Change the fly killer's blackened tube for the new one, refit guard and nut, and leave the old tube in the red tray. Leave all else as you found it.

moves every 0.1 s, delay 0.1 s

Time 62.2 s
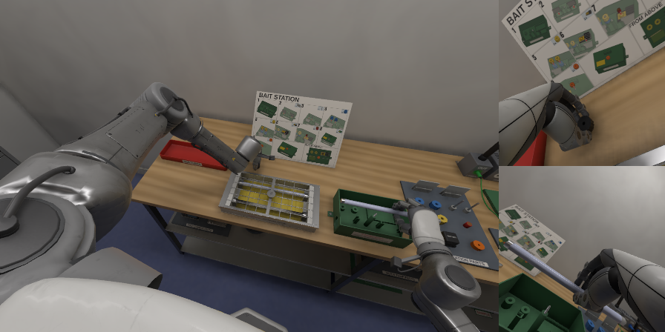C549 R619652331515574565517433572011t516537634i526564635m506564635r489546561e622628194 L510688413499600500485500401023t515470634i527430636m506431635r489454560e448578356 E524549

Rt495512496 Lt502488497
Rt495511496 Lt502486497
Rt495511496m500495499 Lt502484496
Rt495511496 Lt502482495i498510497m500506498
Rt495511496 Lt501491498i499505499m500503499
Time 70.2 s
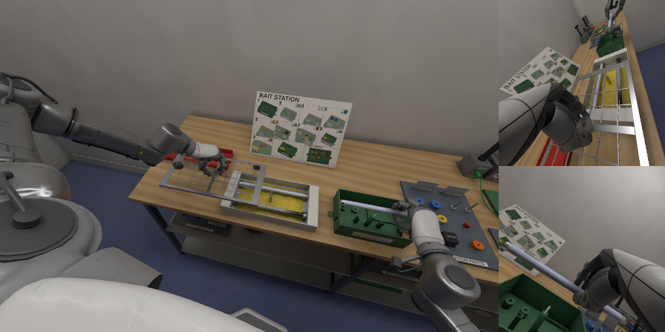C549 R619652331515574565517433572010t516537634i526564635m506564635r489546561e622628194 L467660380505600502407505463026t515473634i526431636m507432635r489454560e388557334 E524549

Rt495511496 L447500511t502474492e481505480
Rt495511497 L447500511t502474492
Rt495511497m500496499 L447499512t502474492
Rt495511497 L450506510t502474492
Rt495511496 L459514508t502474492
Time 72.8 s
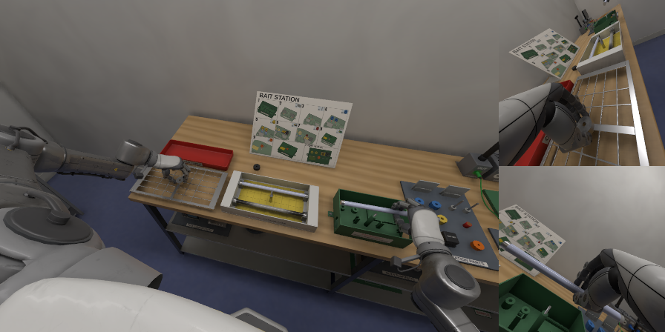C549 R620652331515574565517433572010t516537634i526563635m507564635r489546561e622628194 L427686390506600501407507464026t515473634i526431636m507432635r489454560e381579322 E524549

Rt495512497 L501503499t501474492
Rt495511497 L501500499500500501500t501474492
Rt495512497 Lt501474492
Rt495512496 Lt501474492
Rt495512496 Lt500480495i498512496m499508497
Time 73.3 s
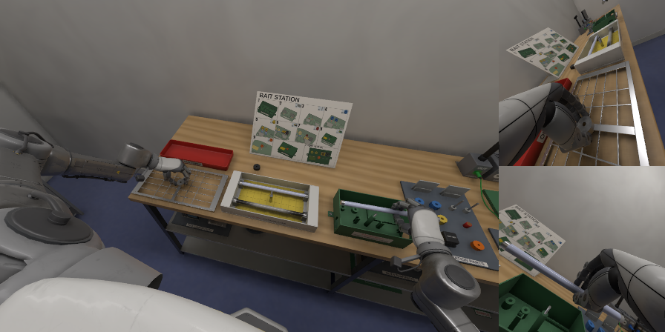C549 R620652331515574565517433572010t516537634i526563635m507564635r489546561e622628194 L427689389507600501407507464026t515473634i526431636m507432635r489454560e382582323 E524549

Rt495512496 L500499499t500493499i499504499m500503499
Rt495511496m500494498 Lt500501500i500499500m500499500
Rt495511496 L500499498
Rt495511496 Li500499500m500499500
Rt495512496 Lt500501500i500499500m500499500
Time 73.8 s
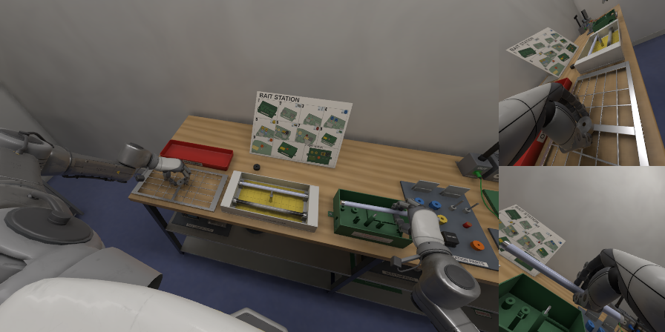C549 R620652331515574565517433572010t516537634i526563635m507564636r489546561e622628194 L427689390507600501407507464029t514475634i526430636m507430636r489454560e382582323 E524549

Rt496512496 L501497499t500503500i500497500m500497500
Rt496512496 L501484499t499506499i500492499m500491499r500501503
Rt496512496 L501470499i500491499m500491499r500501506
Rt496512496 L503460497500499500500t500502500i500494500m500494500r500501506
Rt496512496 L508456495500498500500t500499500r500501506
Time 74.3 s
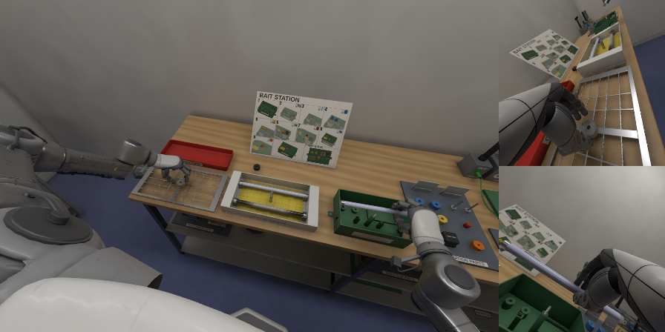C549 R620652331515574565517433572010t516537634i526563635m507564636r489546561e622628194 L427683389507600501407507464041t514480634i526423635m507423635r489455563e380576322 E524549

Rt496512496 L520460492500494500500t500497501r500501505
Rt496512496 L533469487499490500500r500501504
Rt496512496 L544481484499487501500r500501503
Rt496512496 L550491482499485501500
Rt496512496 L553497480499484501500
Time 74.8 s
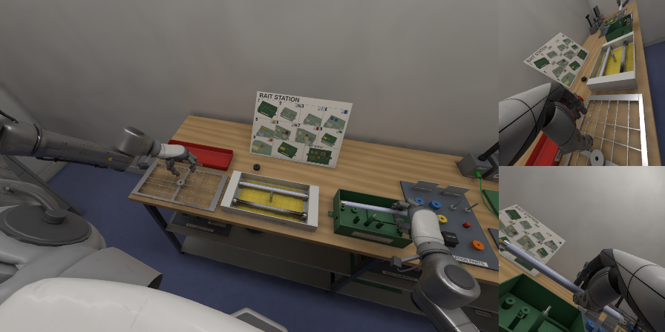C549 R620652331515574565517433572010t516537634i526563635m507564636r489546561e622628194 L440666385505600502413505451042t514478634i526420636m507421635r489456570e376561321 E524549

Rt496512496 L553498479499484501500
Rt496512496 L553498480500484501500
Rt496512496 L552498480500484501500
Rt496512496 L552499480499484502500
Rt496512496 L553499480499484502500
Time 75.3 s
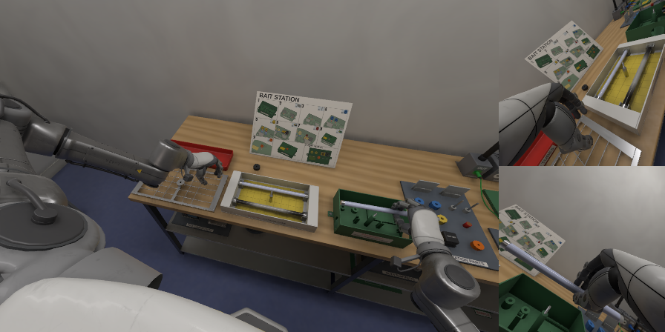C549 R619652331515574565517433572010t516537634i526563635m507564636r489546561e622628194 L468665375503600501432503427041t514478634i526420636m507421635r489457571e383564329 E524549

Rt496512496 L553499481500484502500
Rt496512496 L552499481500484501500
Rt496512496 L552499481499484501500e547533523
Rt496512496 L552499481499484501500e554531523
Rt496512496 L550499482499485502500
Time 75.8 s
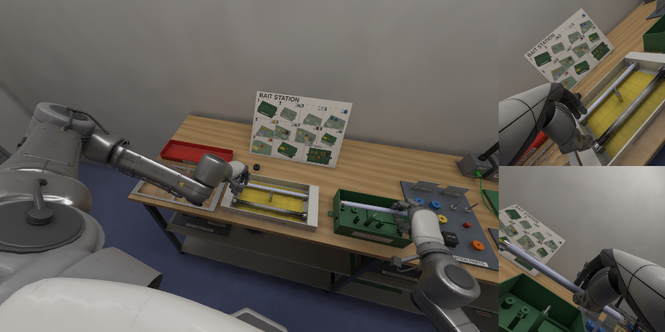C549 R619652331515574565517433572010t516537634i526563635m507564636r489546561e622628194 L497665365501600500457500410041t514478634i526420636m507421635r489457571e402580341 E524549

Rt496512496 L545501483499486502500
Rt496512496m499494497 L530506489500490501500
Rt496511496 L516512494500495500500
Rt496512496 L505509497
Rt496512497
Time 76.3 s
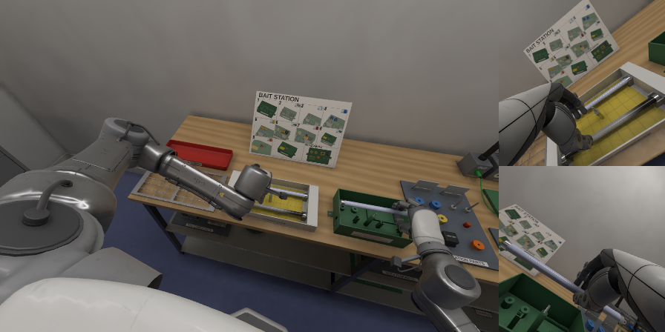C549 R619652331515574565517433572010t516537634i526563635m507564635r489546561e622628194 L516667358500600498476498403041t514478634i526420636m507421635r489457571e424594346 E524549

Rt496512497m500495498 L499499499501500500500
Rt496512497
Rt496512496
Rt496512496
Rt496512496
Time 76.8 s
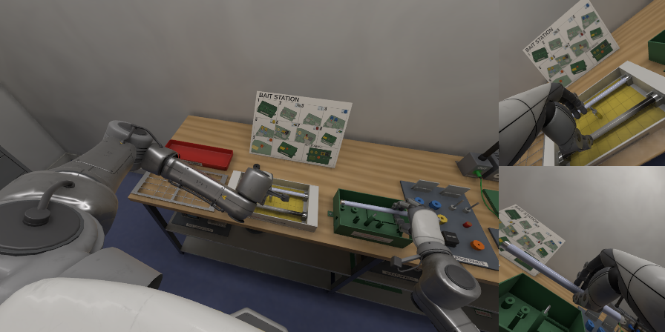C549 R619652331515574565517433572010t516537634i526563635m507564635r489546561e622628194 L516668358500600499477499403041t514478634i526420636m507421635r489457571e425595346 E524549

Rt496512496 L498500500
Rt496512496
Rt496512496
Rt496512496
Rt496512496 L499499499
Rt496512496
Rt496512496 L498506500t501496500i500506500m500504500
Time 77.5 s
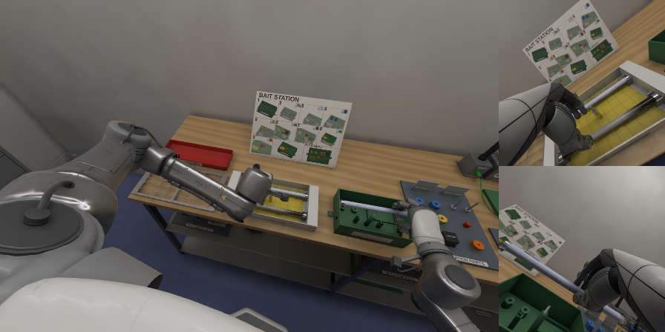C549 R619652331515574565517433572010t516537634i526563635m507564635r489546561e622628194 L516668358500600499477499403041t514478634i526420636m507421635r489457571e425595346 E524549

Rt496512496 L496519501t501494500i500507500m500505500e501506497
Rt496512496 L496530501m500505500e502511495
Rt497512496 L497534500i499503499m500501499
Rt497512496 L498529499t501491498i499506499m500505499r500500498
Rt497512496 L499521499t500499500i500501500m500501500r500500501
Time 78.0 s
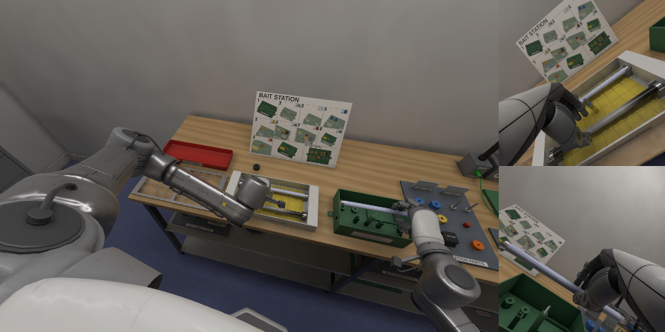C549 R619652331515574565517433572010t516537634i526563635m507564635r489546561e622628194 L515680358499600498477498403030t515472634i526427636m507426635r489457571e425600343 E524549

Rt497512496 L499513499t500494499i500503500m500503500r500500499
Rt497512496 L499505499t499503501i500498500m500500501r500500501
Rt497512496 L499501499
Rt497512496
Rt497512496
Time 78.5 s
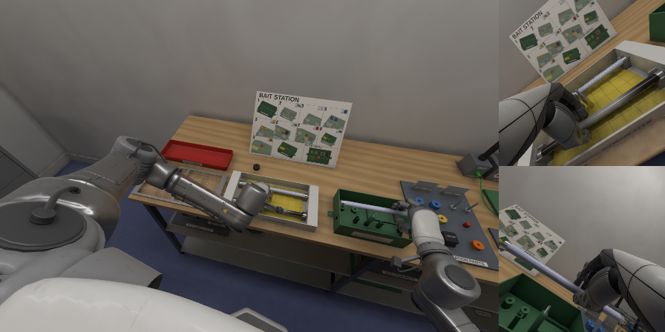C549 R619652331515574565517433572010t516537634i526563635m507564635r489546561e622628194 L515686358500600499477499403025t515469634i525429635m507428635r489457571e426604341 E524549

Rt497512496 Lt501496500i500503500m500504500
Rt497512496 Lt501494500i500504500m500506500
Rt497512496 Lt501494500i500504500
Rt497512496 Lt501495500i500505500m500506500
Rt497512496 Lt500500499i500505500m500506500
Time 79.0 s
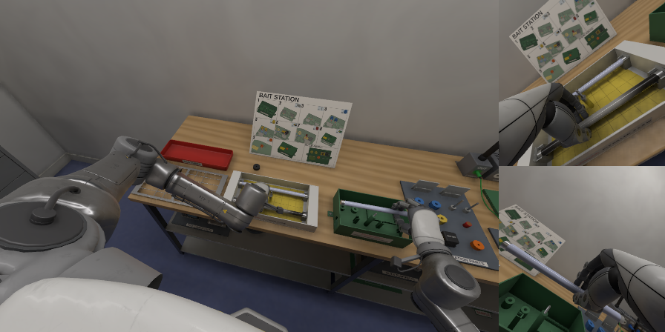C549 R619652331515574565517433572010t516537634i526563635m507564635r489546561e622628194 L515686358500600499477499403017t516466635i525432635m507433636r489457571e426604341 E524549

Rt497512496 Li500505500m500506499
Rt497512496 Li500505500m500506499
Rt497512496 Li500505500m500501499
Rt497512496 Lt500500501i500505500
Rt497512496 Lt500499500i500501499m500501499
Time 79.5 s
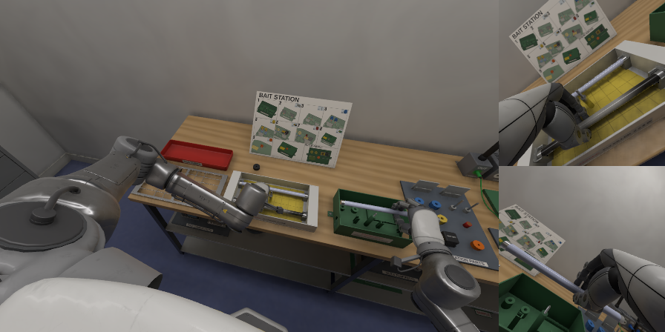C549 R619652331515574565517433572010t516537634i526563635m507564635r489546561e622628194 L515686358500600499477499403012t516468634i526439636m507439635r489457571e426604341 E524549

Rt497512496 Lt501486496i499506497m499508497r500500499
Rt497512496 Lt503473490i497513494m499514494r500500497
Rt497512496 Lt504465485i496518492m498518491
Rt497512496 Lt504467485r500500497
Rt497512496 Lt504467485i496518492r500500497
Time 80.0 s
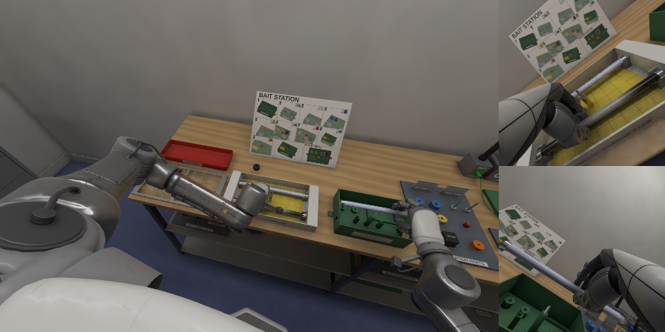C549 R619652331515574565517433572010t516537634i526563635m507564635r489546561e622628194 L515687358499600499477498403007t516464634i525441635m509441635r489457569e426604341 E524549

Rt497512496 Lt503467485m496517491r500500497
Rt497512496 Lt503467486r500500497
Rt497512496 Lt502476488i498514494m497510495r500499497
Rt497512496 L499499500t502476488r500499497
Rt497512496 L499497500t498508504i503495502m499497504r500500507
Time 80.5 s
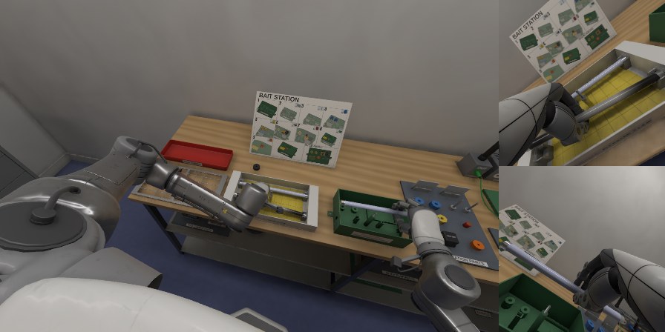C549 R619652331515574565517433572010t516537634i526563635m507564635r489546561e622628194 L515686358500600499477499403000t518455631i521445634m508449631r489456564e426604341 E524549

Rt497512496 L499495499t500494499i503500499m498500501r500501506
Rt497512496 L499494499t499503502i504496501m499497502r500501507
Rt497512496 L499494499t501488496i500505498m499505497r500500501
Rt497512496 L499494500t502477490i498512496m499511494r500499497
Rt497512496 L499495500t503470484i497515493m498515491r500500497
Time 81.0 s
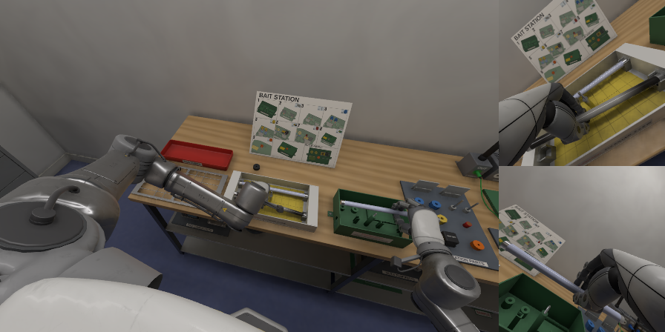C549 R619652331515574565517433572010t516537634i526563635m507564635r489546561e622628194 L515684358500600499477499403000t518455632i525443634m507448633r489457570e425603342 E524549

Rt497512496 Lt503472485i497515493m499513492r500500497
Rt497512496 Lt503474486m499509495r500500497
Rt497512496 Lt502475487i497517492m499506497
Rt497512496 Lt502475487r500499497
Rt497512496 L499496499t503475487i495517492r500499497e500495503
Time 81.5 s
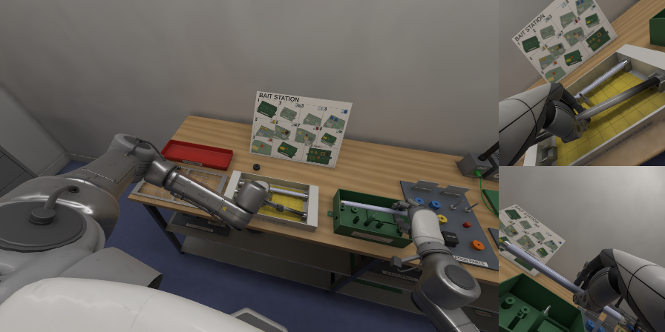C549 R619652331515574565517433572010t516537634i526563635m507564635r489546561e622628194 L515683358500600499477499403000t519450631i529445634m506455630r489456565e425602342 E524549

Rt497512496 L498491499499500498500t502475487i492514494m499508496
Rt497512496 L496487500499500497500t503475487r500499497
Rt497512496 L495484500499500495500t503475487i491515493m499507496
Rt497512496 L495482501499500494500t503476487i491517492m499507496r500499498
Rt497512496 L494481501498500492500t503476487r500499499
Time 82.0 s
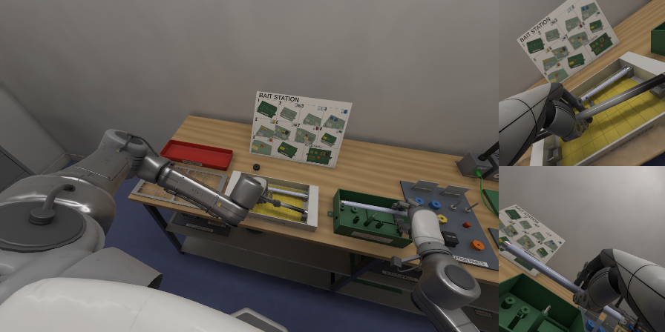C549 R619652331515574565517433572010t516537634i526563635m507564635r489546561e622628194 L514677359505600497477498403000t519449631i530446634m506455631r489454561e421599342 E524549

Rt497512496 L494481501498500491500t503476487i491518491m499506497e480487498
Rt497512496 L494483500498500492500t503477488i496523489m499505498
Rt497512496 L496488500498500494500t503476487m499504498
Rt497512496 L498494500t503476487
Rt497512496 Lt503476487
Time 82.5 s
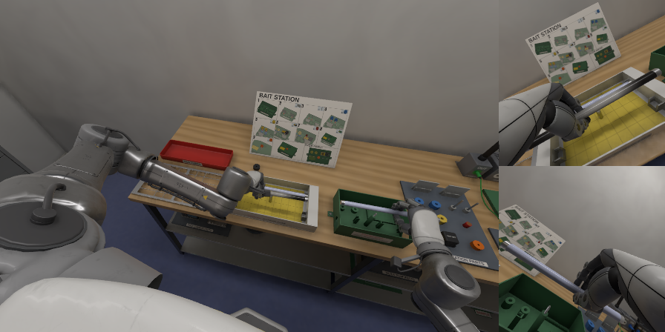C549 R619652331515574565517433572010t516537634i526563635m507564635r489546561e622628194 L512670359518598494476498403000t519449631i525442636m506456631r489453560e412594341 E524549

Rt497512496 Lt503476487
Rt497512496 Lt503476487i495523488m499503499
Rt497512496 L493499504t503476487
Rt497512496 L482499514501500501500t503476487
Rt498512496 L471499525501500502500t503476487e482481499
Rt498512496 L464498533501501502500t503476487e479476498
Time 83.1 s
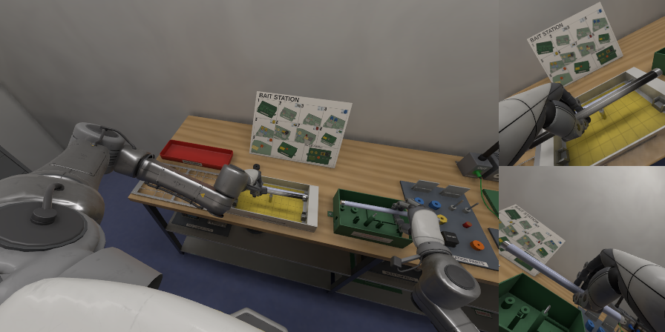C549 R619652331515574565517433572010t516537634i526563635m507564635r489546561e622628194 L508669362517598494476498403000t519449631i526443635m506457631r489453560e409592340 E524549

Rt498512496m500494497 L460498538501501502500t503476487m499502499e477475496
Rt498512496 L459498538501500503500t503476487e480476496
Rt498512496 L459498537501500503500t503476487i494523488e483478496
Rt498512497 L459498537501501503500t503476487m500504498e486481496
Rt498512497 L459498538502501503500t503476487e488483496
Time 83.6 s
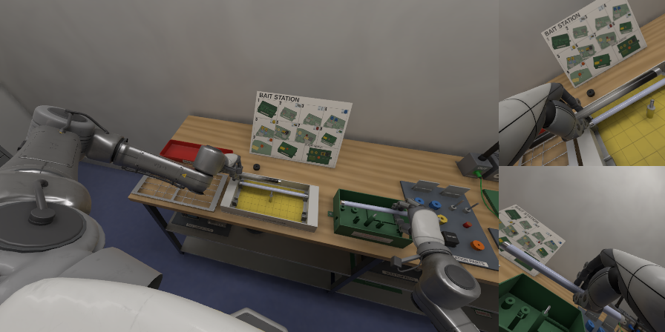C549 R619652331515574565517433572010t516537634i526563635m507563635r489546561e622628194 L488669382512599495476498403000t519448630i526443635m505456631r489453560e398579338 E524549

Rt498512497 L459497538502500502500t503476487e491485497
Rt498512496 L459498538502500502500t503476487m500503498e493487498
Rt498512496 L459498538502500503500t503477487
Rt498512496 L460498537501500503500t503477487i494525487
Rt498512496 L460497538501500503500t503477487m500502499
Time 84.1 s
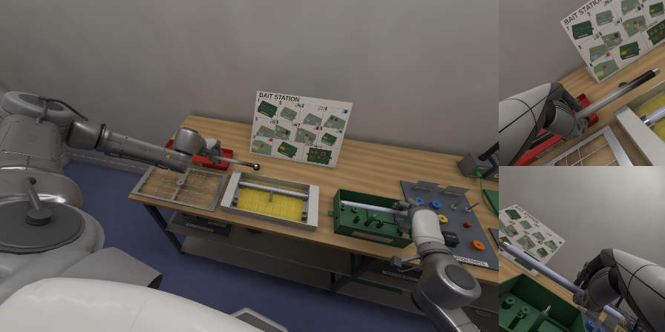C549 R619652331515574565517433572010t516537634i526563635m507563635r489546561e622628194 L466668403508600497475499403000t519448630i525442636m505457631r489453560e393570337 E524549

Rt498512496 L459500537502500503500t503477487
Rt498512496 L460505537502501503500t503477487
Rt498512496 L461511536t503477488e515504511
Rt498512497 L463517534501500502500t503477488
Rt498512497 L468518530502499503500t503477488
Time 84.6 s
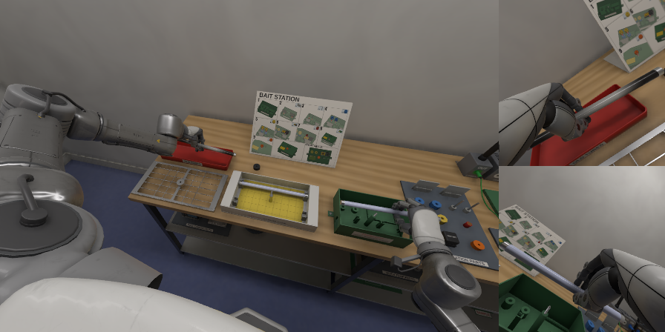C549 R619652331515574565517433572010t516537634i526563635m507563635r489546561e623628194 L444671423503600498473499404000t519448630i527443635m506456631r489453560e396569339 E524549

Rt498512497 L476516523t503477488i493525487
Rt498513496m499495498 L485511513t503477487m500502499
Rt498513496 L494504504501500501500t503477487
Rt498513496 Lt503477487i493526486
Rt498513496 Lt503477487m500500501
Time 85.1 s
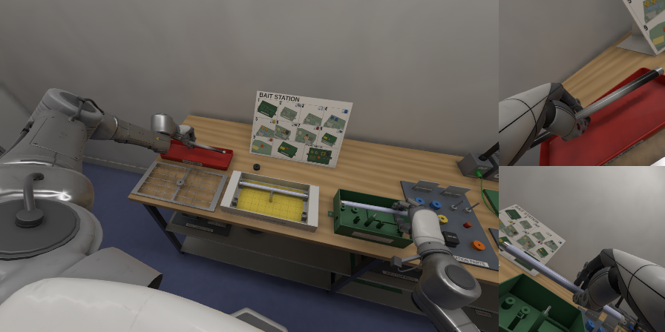C549 R619652331515574565517433572010t516537635i526563635m507564635r489546561e622628194 L432678434501600500474500404000t519448631i526443636m506456631r489453560e403574343 E524549

Rt499513496 Lt503477487
Rt499513496 Lt503477487
Rt499513496 Lt503477488
Rt499513496 L502499498t503477488
Rt499513496 L502499497t503477488i493526486
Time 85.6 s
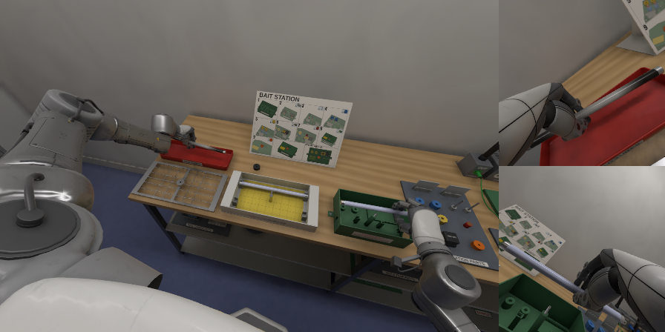C549 R619652331515574565517433572010t516537635i526563635m507564635r489546561e622628194 L432678434500600500474500404000t519448631i526443635m506456631r489453560e403574343 E524549

Rt499513496 Lt503477487
Rt499513496 Lt503477487m500499501
Rt499513496 Lt503477487i493527485
Rt499513496 L499500499t503477487
Rt499513496 L494507498500499501500t503477488m500500501
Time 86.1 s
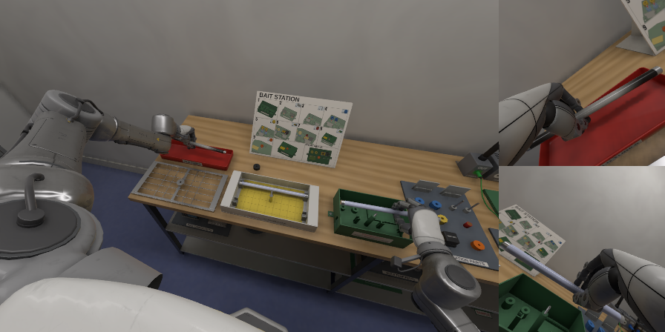C549 R619652331515574565517433572010t516537635i526563635m507564635r489546561e622628194 L432678434500600500474500404000t519448630i526443636m506456631r489453560e403574343 E524549

Rt499513496 L489516497500499502500t503477488
Rt499513496 L491521497501499502500t503477488m500501500
Rt499513496 L495522498t503477488
Rt499513496 L498517498t503477488
Rt499513496i498495499 L500510499t504477487
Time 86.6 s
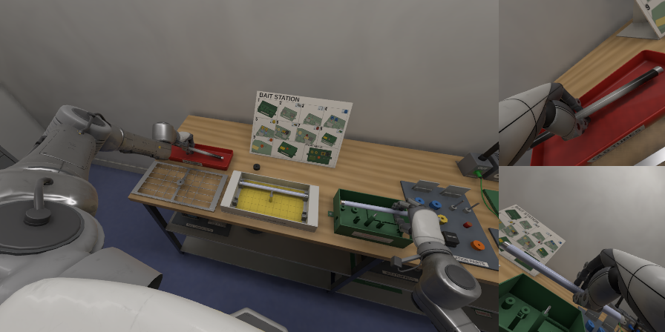C549 R619652331515574565517433572010t516537635i526563635m507564635r489546561e623628194 L429688433498600500475500403000t519448631i526443636m506456632r489453560e405582342 E524549

Rt499513496 Lt504477487
Rt499513496 Lt504477488i493527485
Rt499513496 Lt504477488m500500501
Rt499513496 Lt504477488
Rt499513496 Lt503482491i494521489
Rt499513496 L500500498t501494497i498507497m500500499
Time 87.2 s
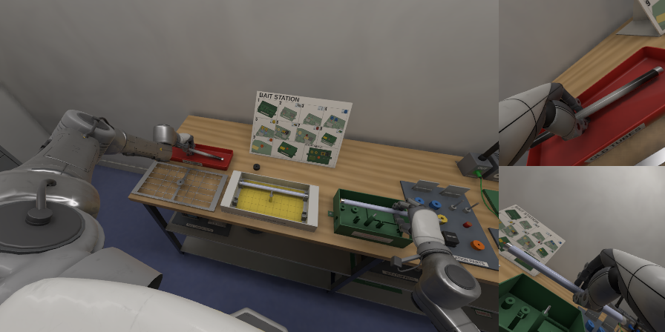C549 R619652331515574565517433572010t516537634i525564636m507564635r489546561e622628194 L428689434498600501475500403000t519448631i526443635m506456632r489453560e406585342 E524549

Rt499512496 L500498498t500501500i500499500
Rt499512496 Lm500499500
Rt498512496i499494498 L501498499t500501500i499500500m500498501
Rt498512496 Lt500502500i499500499
Rt498512496 Lt499504500i499498499m501495501
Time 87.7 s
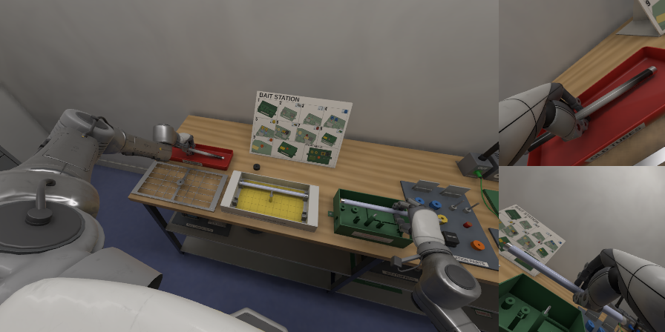C549 R619652331515574565517433572010t516537634i525564636m507564635r489546561e622628194 L428689434498600501475500403000t519449630i527440636m506456631r489453560e406585341 E524549

Rt498512496 Lt498512502i500495499m501485502r500501503
Rt498512496 Lt497519503i500492500m502475504r500501506
Rt498513496 Lt496522504i500490500m501481504r500501506
R498499499t498513496 Lt496520503i499489500m501482503r500501506
R487501503497500501500t498512496 Lt497515501i499489500m500486501r500501505
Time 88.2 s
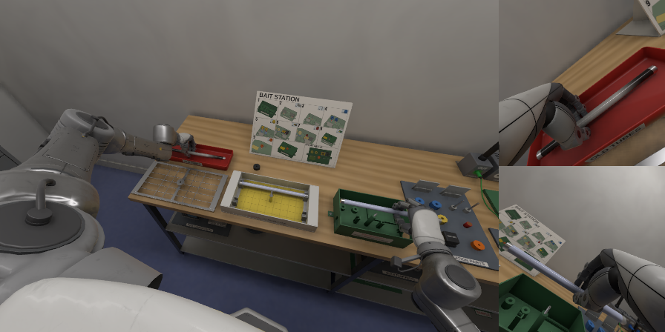C549 R619652331515574565517433572010t516537634i525563636m507564635r489546561e622628194 L428689434498600501475500403019t516467633i526430635m507435634r489455566e406585341 E524549

R473502507494500502500t498512496 L500496498t498513500i500489500m500484501r500502504
R461504511491500503500t498512496 L500486499t498510500i500491500m499487501
R454505513489499503500t498512496e508498538 L500473498500500499500r500501501
R450505513489499503500t498512496e502501542 L499466496499501498500t500502500
R449505512489499504500t498512496e495505544 L499466492499504498500
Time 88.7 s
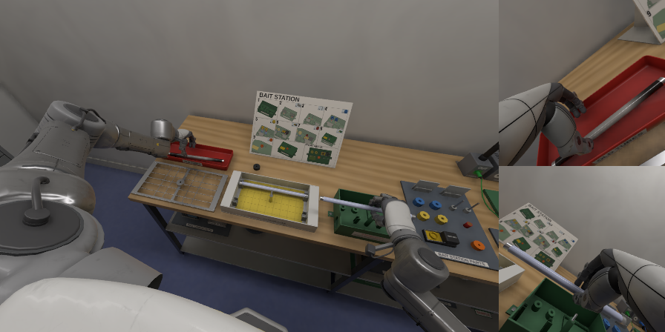C549 R601655336512583554519445581010t516537634i525563636m507564635r489546561e626627205 L428682433499600501475500403051t513483634i526417635m507416635r489457571e403580341 E524549

R450505513488499504500t498512496e489508545 L500475484500509499500t500499500
R450505514488499504500t498512496e484510547 L500486476501513500500
R450505514488500504500t498512496e479510547 L500494471501516499500
R450505514488500504500t498512496e475509546 L499498468500518499500
R451505514489499504500t498512496e472508545 L500499468500518499500
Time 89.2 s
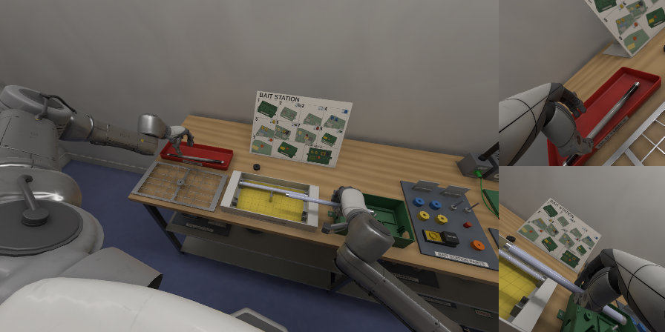C549 R573659343505594535522465591010t516537634i525563636m507564635r489546561e619632229 L428673424500600502455502411050t513483634i525416635m506416635r489457571e393569337 E524549

R451506514489499504500t498512496e469506544 L500500467500518499500
R451506513488499504500t498512496e466504544 L500500467500519499500
R451505513489499504500t498512496e464502542 L499499467500519499500
R450505514489500504500t497512496e461501540 L499500467500519499500
R451506514489500503500t497512496e460498538 L499500467500518498500
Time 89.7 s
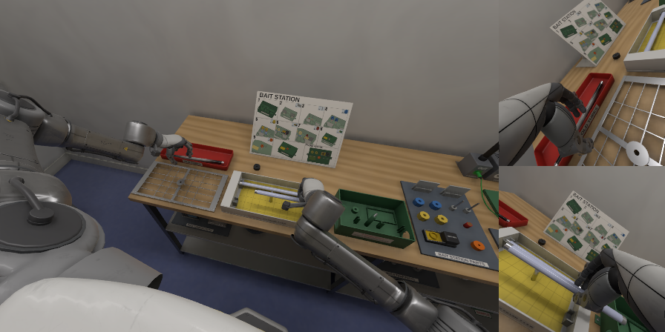C549 R546663350498599514523487596010t516537634i525563636m507564635r489546561e602635251 L428673407502600503428503431050t513483634i525416635m506416635r489457571e385565330 E524549

R457511512490499503500t497512496 L500500467500519498500
R466516509492499503500t497512496 L499500468500518499500
R480520505496500502500t497512496 L500502471500517499500
R492521501499500501500t497512496 L500505475500514499500
R499514499t497512496 L500512482500509499500
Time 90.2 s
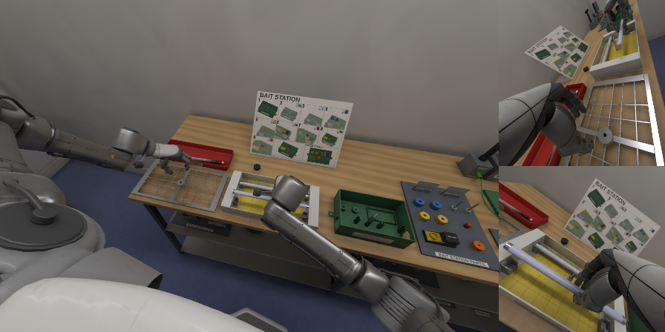C549 R528672355494600499522502597010t516537634i525563636m507564635r489546561e585635264 L428674392504600503410505457050t513483634i525416635m506416635r489457571e381562326 E524549

Rt497512496 L500517490499505500500
Rt497512496 L500513496
Rt497512496
Rt497512496
Rt497512496
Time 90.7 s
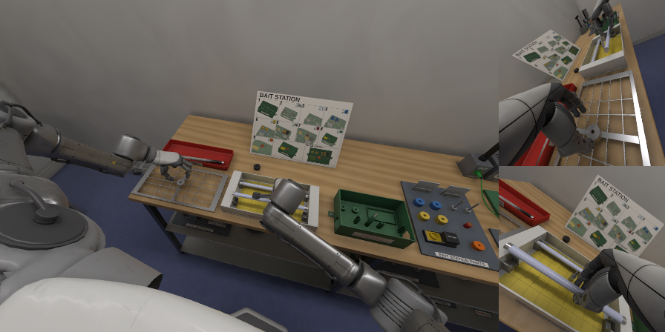C549 R528674355494600500522502598010t516537634i525563636m507564635r489546561e584635263 L428679388505600502407505463050t513483634i525416635m506416635r489457571e382566326 E524549

Rt497512496m500496498
Rt497512496
R501499499t497512496
Rt497512496
Rt497512496 L501498499
R501499498t497512496
